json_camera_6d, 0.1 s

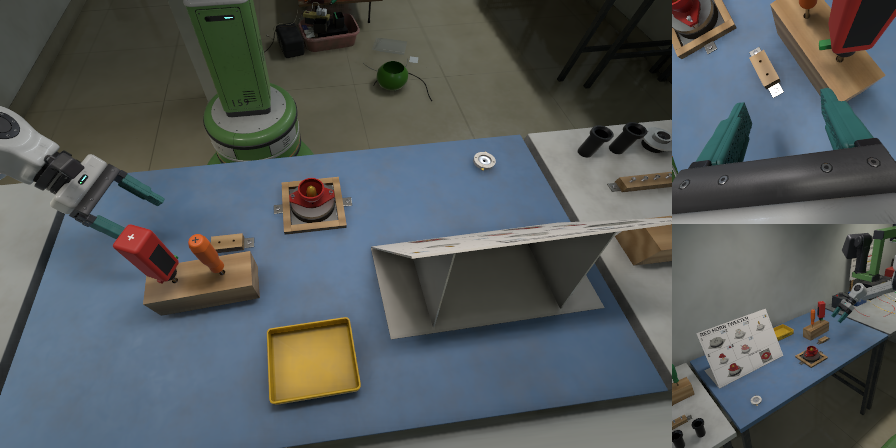R -348 -11 603, 65 51 56, -21 84 -51, 74. Base. Camera 638, -1 -52 -85
{"arm": {"position": [-0.348, -0.011, 0.603], "rotation": [0.726, -0.210, -0.655, -0.214, 0.836, -0.506], "gripper": 0.074}, "base": [0.000, 0.000, 0.000]}

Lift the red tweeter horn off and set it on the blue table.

{"arm": {"position": [-0.315, -0.036, 0.621], "rotation": [0.817, -0.131, -0.562, -0.215, 0.835, -0.507], "gripper": 0.074}, "base": [0.000, 0.000, 0.000]}
